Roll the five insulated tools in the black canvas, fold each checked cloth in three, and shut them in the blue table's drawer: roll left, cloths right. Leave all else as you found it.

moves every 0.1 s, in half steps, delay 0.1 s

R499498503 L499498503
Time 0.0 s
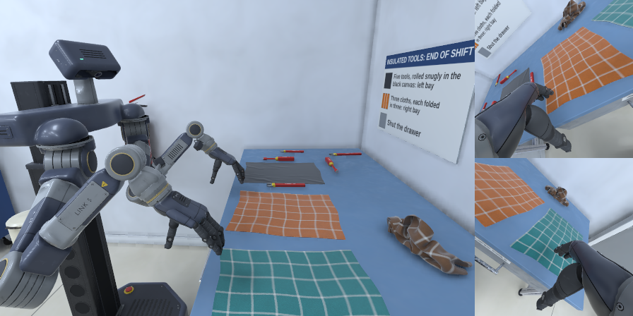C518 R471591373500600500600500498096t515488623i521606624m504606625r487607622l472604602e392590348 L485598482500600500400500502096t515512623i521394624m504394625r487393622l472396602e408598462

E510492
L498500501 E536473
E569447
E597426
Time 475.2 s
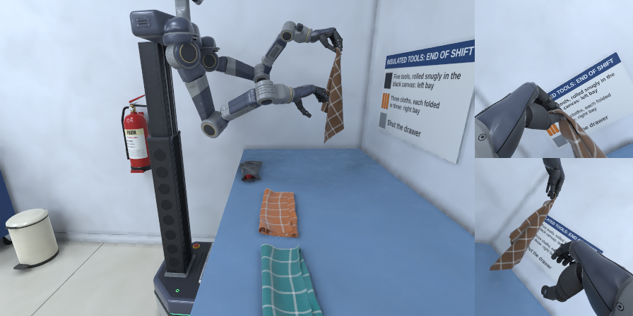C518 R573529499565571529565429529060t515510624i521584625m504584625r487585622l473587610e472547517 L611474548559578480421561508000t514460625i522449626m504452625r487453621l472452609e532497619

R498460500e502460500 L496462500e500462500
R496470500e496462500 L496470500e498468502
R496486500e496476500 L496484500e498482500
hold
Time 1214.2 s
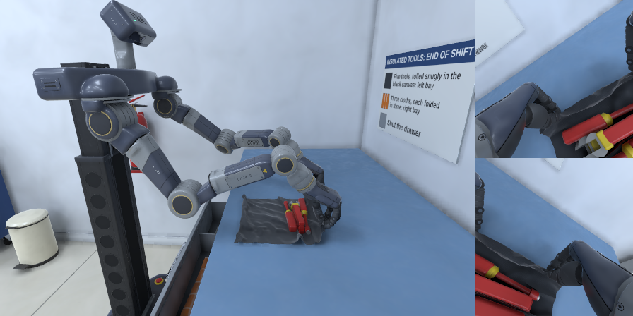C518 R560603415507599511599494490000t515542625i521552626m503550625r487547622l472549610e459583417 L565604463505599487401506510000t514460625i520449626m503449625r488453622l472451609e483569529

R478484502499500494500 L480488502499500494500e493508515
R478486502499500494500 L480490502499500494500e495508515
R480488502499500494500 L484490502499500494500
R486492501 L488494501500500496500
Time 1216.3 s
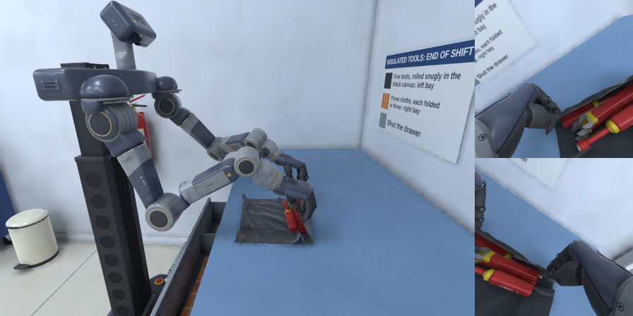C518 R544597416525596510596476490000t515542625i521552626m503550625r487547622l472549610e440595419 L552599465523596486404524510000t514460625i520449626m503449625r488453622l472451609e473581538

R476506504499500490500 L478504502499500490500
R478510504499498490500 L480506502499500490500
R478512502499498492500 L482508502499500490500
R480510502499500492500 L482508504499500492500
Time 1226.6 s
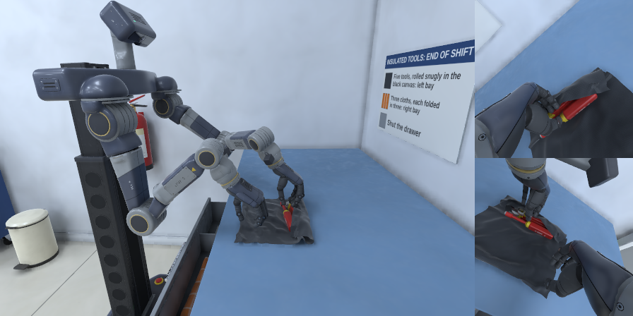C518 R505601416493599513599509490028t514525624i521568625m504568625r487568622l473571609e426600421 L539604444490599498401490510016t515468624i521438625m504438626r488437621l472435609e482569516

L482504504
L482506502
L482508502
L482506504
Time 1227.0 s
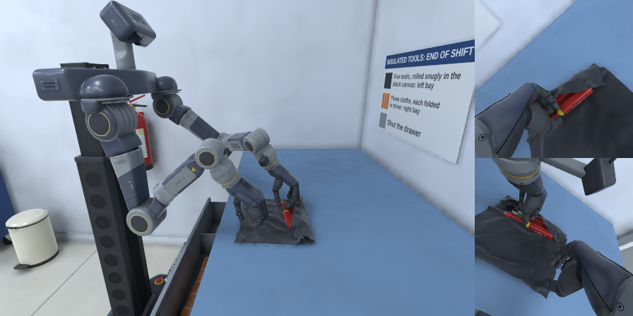C518 R505601416493599513599509490028t514525624i521568625m504568625r487568622l473571609e426600421 L535605444489599498401490510016t515468624i521438625m504438626r488437621l472435609e481571518

L482506504
L482508504
L482508504
L482506502
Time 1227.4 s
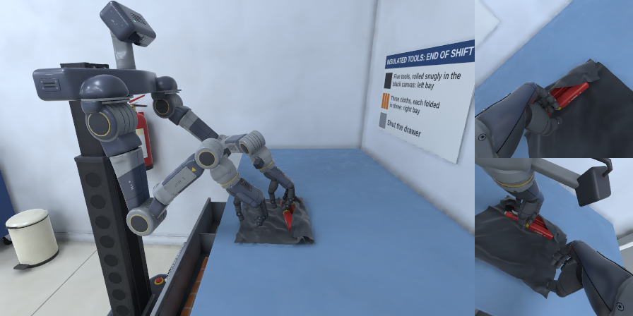C518 R505601416493599513599509490028t514525624i521568625m504568625r487568622l473571609e426600421 L531607445489599498401490510016t515468624i521437625m504438626r488437621l472435609e479574519

L482506502t500501500m500499500r500499500l500499500
L482502504498500500500
L481498508t500502500i500499500m500498500r500498500l500498500
L480492518496500498500r500499500
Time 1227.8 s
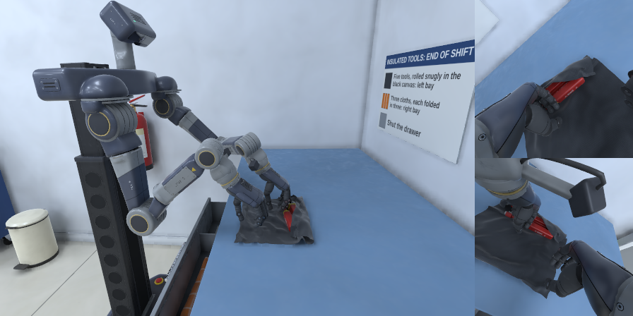C518 R505601416493599513599509490028t514525624i521568625m504568625r487568622l473571609e426600421 L528608445489599497401490510017t515469624i521437625m504437626r487436621l472435609e478576520

L481486530494500497500t500502500i500498500m500498500r500498500l500498500
L482480542i500498500
L483474550496500498500t500502500i500498500m500498500l500498500e486514542
L483472552494500499500r500499500l500499500e486512542
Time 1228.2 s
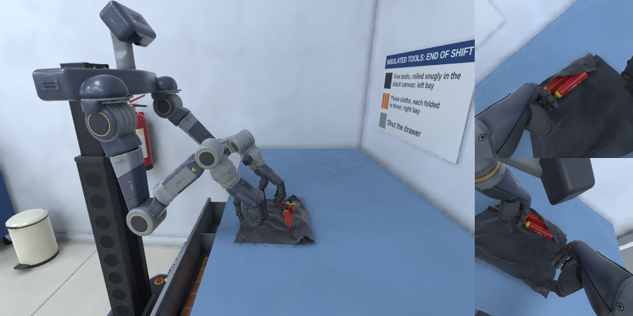C518 R505601416493599513599509490028t514525624i521568625m504568625r487568622l473571609e426600421 L524606451491599494401492510021t514471624i521436625m504435626r487434621l472432609e474580526

L485472548i500499500
L490478537498500500500
L494484525
L495492513
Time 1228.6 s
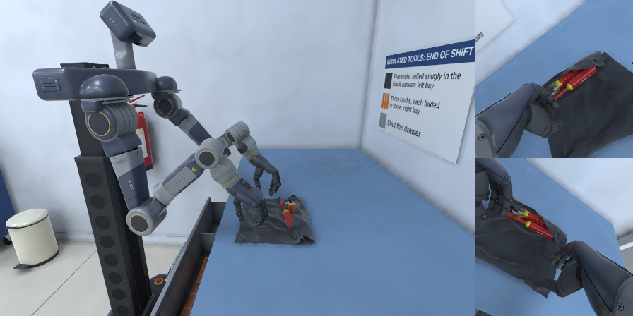C518 R505601416493599513599509490028t514525624i521568625m504568625r487568622l473571609e426600421 L521600461492599490401493510024t514472624i521434625m504434626r487433621l472432609e471582534

L496498504500500500500
hold
hold
L500498500
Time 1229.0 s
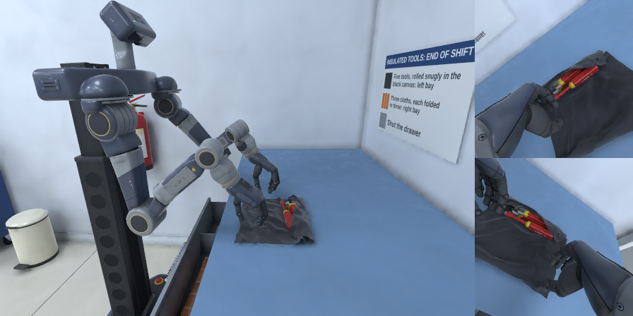C518 R505601416493599513599509490028t514525624i521568625m504568625r487568622l473571609e426600421 L521599462492599490401493510024t514472624i521434625m504434626r487433621l472432609e471583534

L506496501
L514494503500500498500
L526494503
L539494504502500496500t501499500i500501500m500501500r500501500
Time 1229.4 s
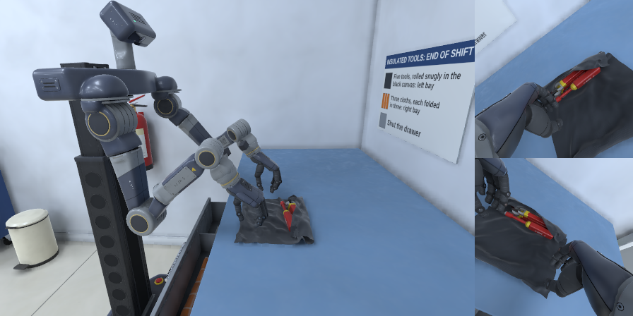C518 R505601416493599513599509490028t514525624i521568625m504568625r487568622l473571609e426600421 L524599463493599490401494510024t514472624i521434625m504434626r487433621l472432609e471582534

L549494503
L555494505502500496500
L557494504502500496500
L557498502500500496500
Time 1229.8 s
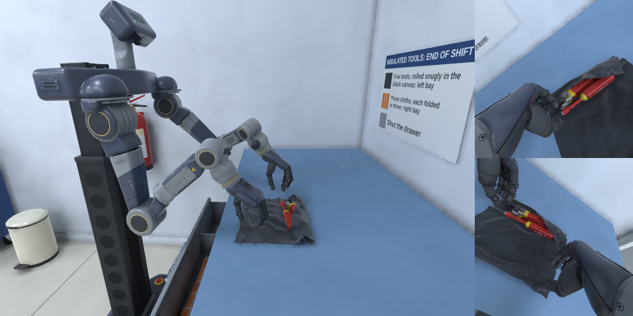C518 R505601416493599513599509490028t514525624i521568625m504568625r487568622l473571609e426600421 L535598464495600492401496510022t515472624i521435625m504435626r487434621l472432609e475579533

L558500500499500494500e522476496
L558500500501500494500
L550502501
L540504502500500496500
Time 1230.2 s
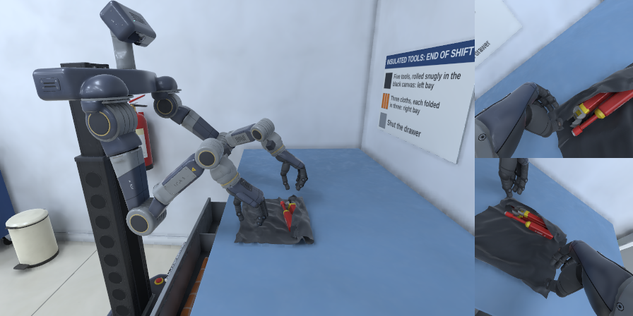C518 R505601416493599513599509490028t514525624i521568625m504568625r487568622l473571609e426599421 L548598464498600493401498510022t515472624i521435625m504435626r487434621l472432609e480573532

L530502501
L518500500
L508498501
hold
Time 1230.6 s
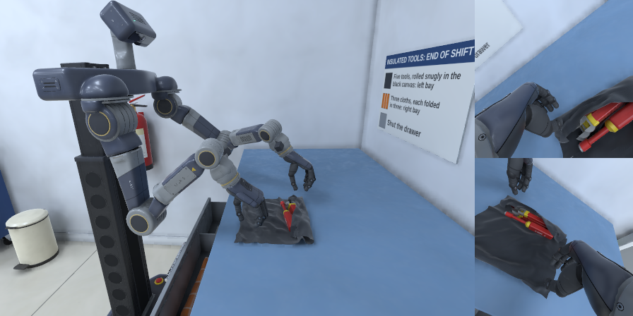C518 R505601416493599513599509490028t514525624i521568625m504568625r487568622l473571609e426599421 L555599464499600493401500510022t515472624i521435625m504435626r487434621l472432609e482571530

hold
hold
B497497500
B490487500
B480474500
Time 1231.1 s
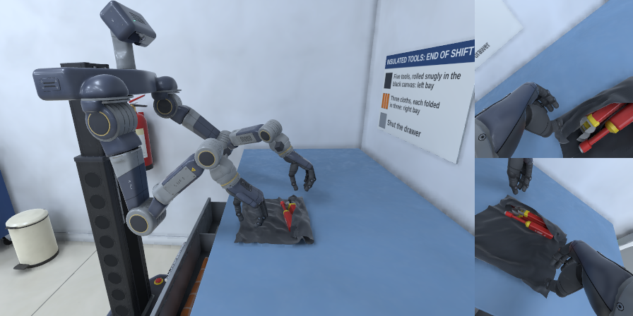C518 R504601416492599512599509490028t514525624i521568625m504568625r487568622l473571609e425599421 L554599463499600492401500510022t515472624i521435625m504435626r487434621l472432609e482571530

B475467500
B475468500
B481476499
hold
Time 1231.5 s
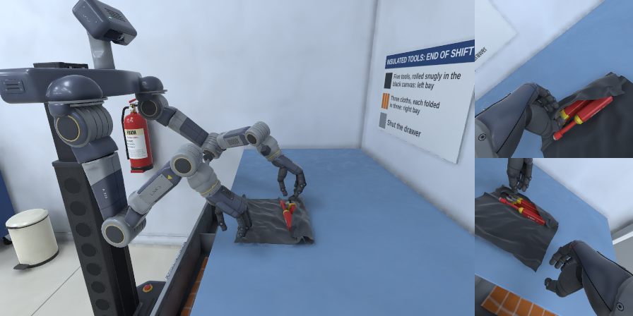C518 R491601402493599513599508490028t514525624i521568625m504568625r487568622l473571609e414600409 L541598449500600493401500511022t515472624i521435625m504435626r487434621l472432609e471571518

hold
hold
hold
hold
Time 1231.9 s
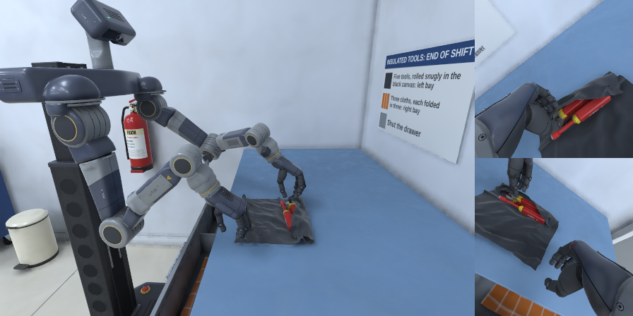C518 R492601403492599512599509490028t514525624i521568625m504568625r487568622l473571609e413599407 L542600451499600492401499510022t515472624i521435625m504435626r487434621l472432609e469571516

L489494491502500498500
L496498498
hold
hold
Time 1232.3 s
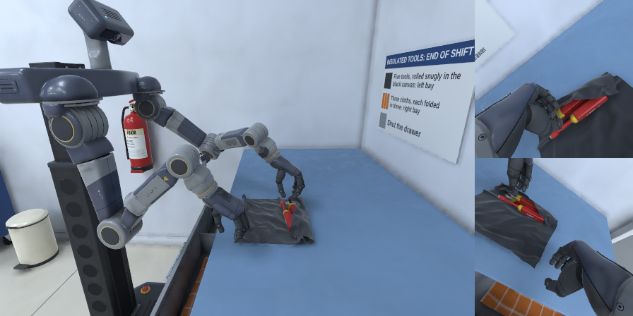C518 R491601402493599513599508490028t514525624i521568625m504568625r487568622l473571609e412600407 L541599449500600493401500510022t515472624i521435625m504435626r487434621l472432609e469571516

hold
R498498504 L488498505
R499498506500500498500 L479498512t500501500i500499500m500499500r500499500
R501500512500500496500 L470500521498500500500
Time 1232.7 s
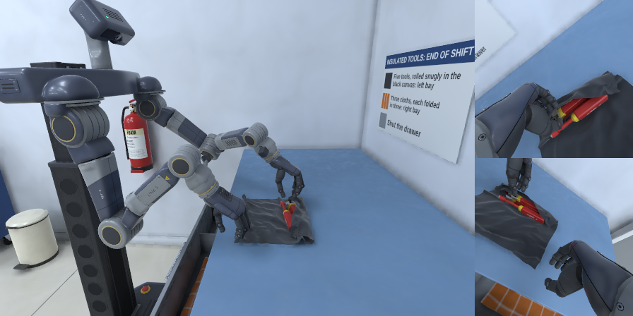C518 R491601402493599513599508490028t514525624i521568625m504568625r487568622l473571609e412599407 L540599450500600493401500510022t515472624i521435625m504435626r487434621l472432609e468571516

R504500518500500496500 L461500528i500499500r500499500
R506502521499500494500 L451502533496500498500
R507504525499500494500 L445504536496500498500t500501500i500499500m500499500r500499500l500499500
R505506528499500494500 L441504534496500500500
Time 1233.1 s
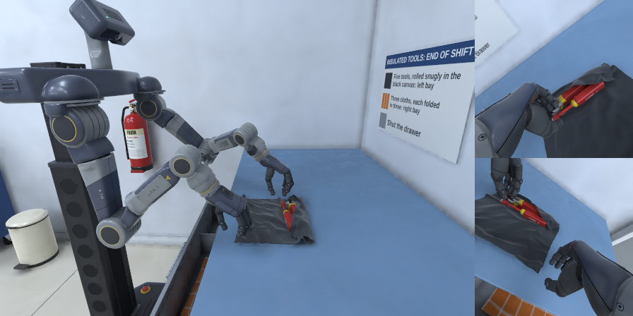C518 R493602406496599512599505489028t514525624i521568625m504568625r487568622l473571609e411600407 L531599456500600490401501510024t515472624i521434625m504434626r487433621l472432609e462578522

R507506527499500494500 L439504532498500500500t500501500i500499500r500499500l500499500
R507508527499500494500 L440506528498500500500e454530525
R507508527499500494500 L442510526498500500500t500501500i500499500m500499500r500499500l500499500e452530521
R507512527499500494500 L440518524e443534516
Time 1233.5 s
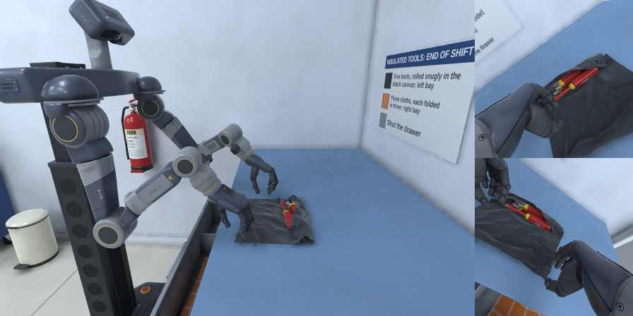C518 R495603412501599512599501490028t514525624i521568625m504568625r487568622l473571609e408600408 L518601463501599488401502510026t515473624i521433625m504433626r487432621l472431609e452586528

R507514529 L440524520500500498500t500501500l500499500e437534508
R507516527500500496500 L447524517e436530502
R504514522 L457522512
R504510516502500496500 L469518509
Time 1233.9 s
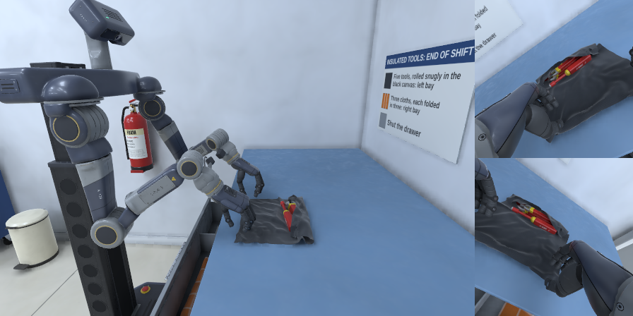C518 R497607418504599511599498490028t514525624i521568625m504568625r487568622l473571609e405601409 L507606467502599487401504510027t515474624i521432625m504432626r487432621l472430609e437593530

R503508510 L478512504
R501504506
L496500500
hold
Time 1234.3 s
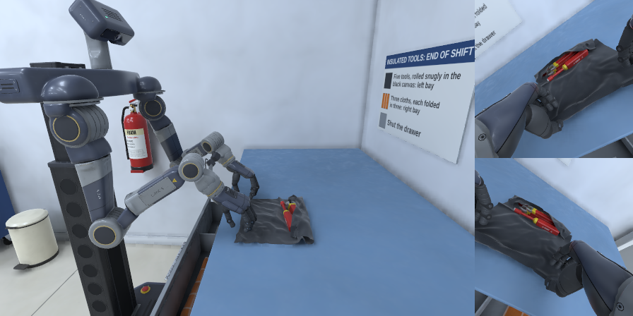C518 R497608420505599512599496490028t514525624i521568625m504568625r487568622l473571609e404601409 L503608468502599488401503510027t515474624i521432625m504432626r487432621l472430609e430596529

hold
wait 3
R496500498 L498500498
hold
hold
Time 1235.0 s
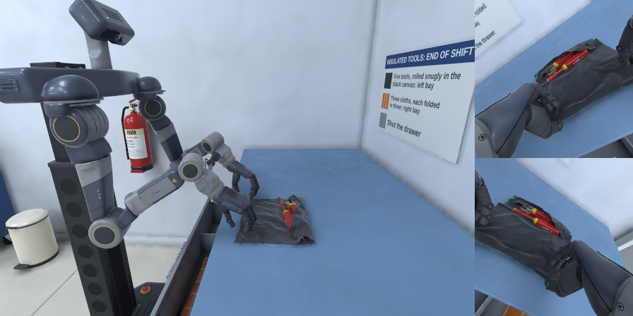C518 R497608420505599512599496490028t514525624i521568625m504568625r487568622l473571609e404601409 L503608468502599488401503510027t515474624i521432625m504432626r487432621l472430609e430596529

L498498500
hold
L498500500
R500502500 L498502500
R500506500i500501500m500501500r500501500 L498506500t500501500i500499500m500499500r500499500l500499500
R500510500 L500510500
R500514500 L500514500
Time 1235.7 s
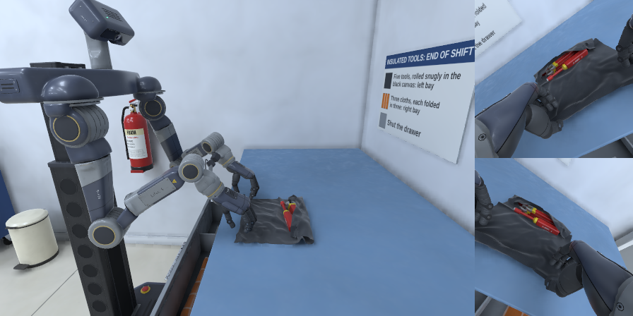C518 R497609420505599512599496490028t514525624i521568625m504568625r487569622l473571609e403601409 L503609468502599488401503510028t515475624i521432625m504432626r487431621l472429609e430596529

R500516500 L500516500
R500516500 L502516500
R500514500 L502514502
R500510500 L500510500
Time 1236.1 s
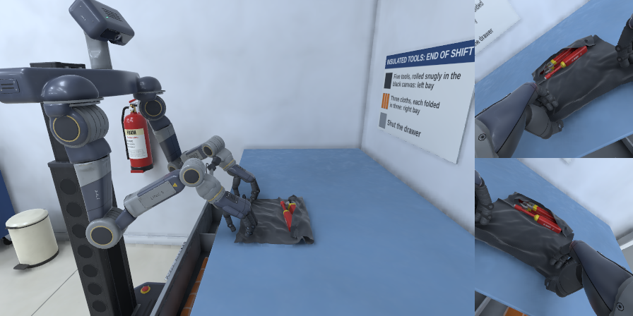C518 R498612420505599512599496490029t514525624i521569625m504569625r487569622l473571609e402601409 L503612468502599488401503510029t515475624i521431625m504431626r487431621l472429609e428597529

R500506500 L498508500
R500504500 L498504500
hold
Rt501499500 Lm500499500
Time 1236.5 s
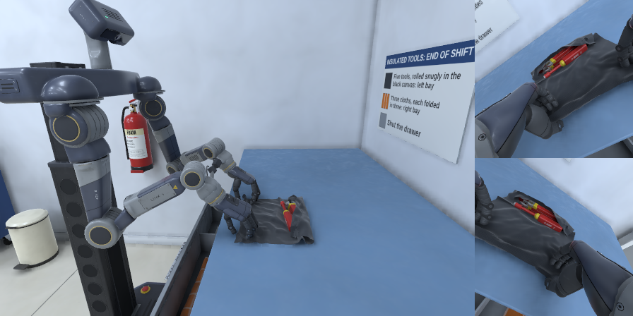C518 R498614420505599512599496490029t514525624i521569625m504569625r487569622l473571609e401601409 L504614468502599488401503510029t515475624i521431625m504431625r487431621l472429609e427597528

hold
Lt500501500
R500502500t500504500i500495500m500495500r500495500l500495500 L500502500t500495500i500505500m500505500r500505500l500505500
R502502500 L502502500
R504502500t500505500i500495500m500495500r500495500l500495500 L504502500i500506500m500505500r500505500l500505500
R504502500t500504500i500495500m500495500r500494500l500495500 L506502499t500495500i500506500m500505500r500505500l500505500
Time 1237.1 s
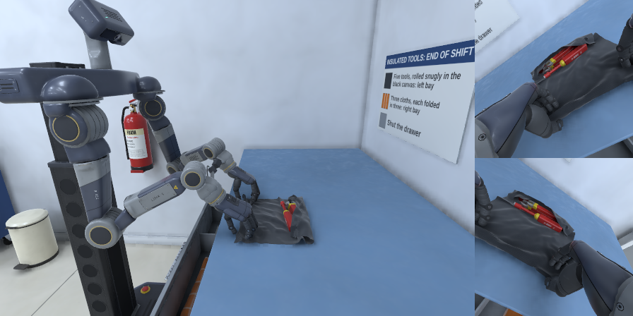C518 R498614420505599512599496490024t515527624i521565625m504565625r487566622l473567609e402601409 L504614468502599488401503510023t515473624i521435626m504435625r487434621l472433609e427597528

R504502500t500504500i500495500m500495500l500495500 L506502499i500506500m500504500r500505500l500505500
R504502500t500504500i500495500m500495500r500494500l500495500 L504502500t500495500i500506500m500504501r500505500l500505500
R504502500t500504500i500495500m500496500r500494500l500495500 L504502500t500495500i500506500m500504501r500505500l500505500
R504502500t500505500i500494500m500496500r500494500l500495500 L504502500t500495500i500506500m500504501r500505500l500506500
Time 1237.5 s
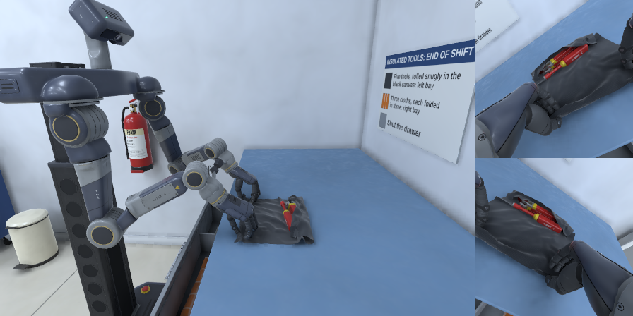C518 R500614420505599512599496490013t515531624i521559626m504559625r487559622l473561609e403601409 L505614468502599488401503510012t515468625i521442626m504440625r487440622l472439609e428597529

R504502500t500505500i500494500m500496501r500494500l500495500 L504502500t500495500i500506499m500505500r500505500l500506500
R504502500t500505500i500494500m500496501r500494500l500495500 L504502500t500495500i500507499m500505500r500505500l501506500
R504502500t500505500i500494499m500496500r501494500l500495500 L504502500t500495500m500504500r500505500l501506500
Rt500505500i500494498m500495500l500495500 L500502498t500493500i500505499m500504501r500505500l500505500
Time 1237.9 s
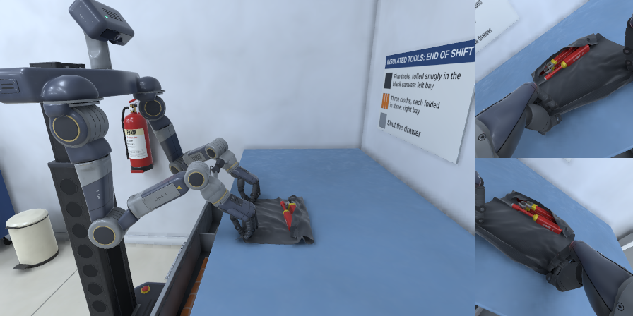C518 R501614420505599512599496490002t515536625i521553626m504553625r487551622l473555609e404601409 L507614468502599488401503510000t515463625i521449626m504447625r487447622l472446609e430596529

Rt500506500l500496500 Lt500491499m500504500r500505500
Rt500507499m500496500 Lt500492499i499503499m499500500
Rt500509499 Lt501486495i499507497m500503498
Rt500508498i499499500m500499500 L498504500t502479492i498511496m500505498
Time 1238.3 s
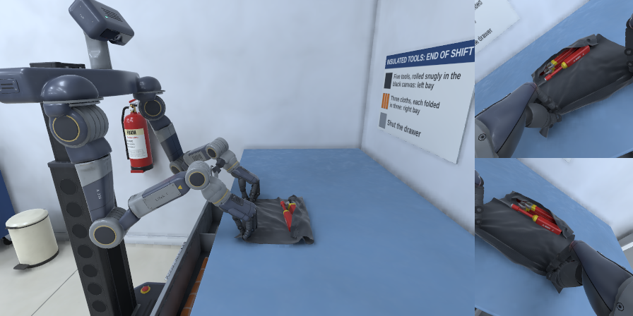C518 R502614420505599512599496490000t515538626i521549625m504549625r488547622l473550609e404601409 L507614467502599488401504510000t515462626i522449626m504450626r487453622l472451609e430596529

Rt501516494i499495498m501497498 Lt503472490i498515494m501508497
Rt502523491i499490496m501494497 Lt503472490
Rt502523490i499489495 L498504500500500500500
Li494512495
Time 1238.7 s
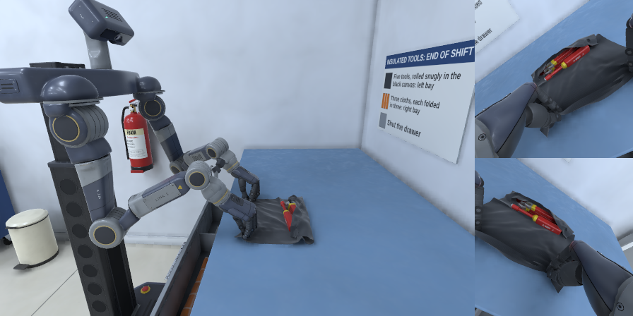C518 R502614420505599512599496490000t515542625i522549625m504549625r488547622l473549609e404601409 L507614467502599488401504510000t515460626i525452625m504451625r487453622l472451609e430596529

R498500500 L498500500i494511495
R498496500 L500496500
R500490500t502521491 L502488500i498513494
R502482500 L502482500t502479493i496509496m501506497
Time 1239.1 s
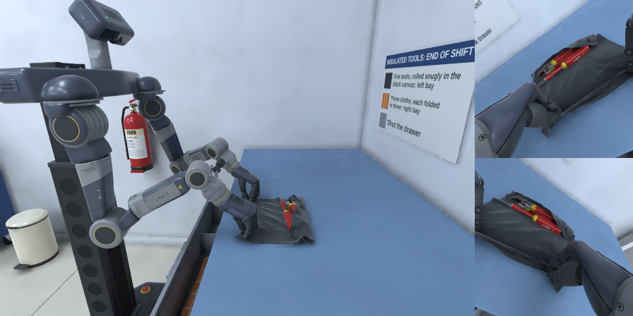C518 R502613420505599512599496490000t515543625i523549625m504549626r488547622l473549609e405601409 L507613467502599488401503510000t514460626i524451625m504450626r487453622l472451609e431596529

R502476500 L502476500t501482494i495508497m501505498
R504472500 L504474500t501486495i495507497
R506472499 L506472499
R508472499500500502500 L506472499m500506497
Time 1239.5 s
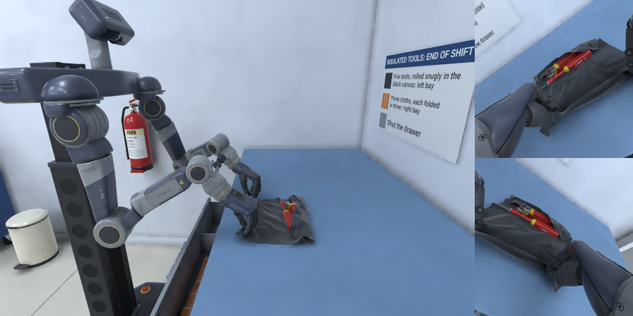C518 R502609420505599512599496490000t515543625i523549625m504549626r488547622l473549609e408600409 L508609467502599488401504510000t514459626i522450626m504449627r487453622l472451609e435595530

R508474499 L508474499500500502500e533484509
R508474499 L508474499
R508478499 L508476499
R506480497500500502500 L506480499
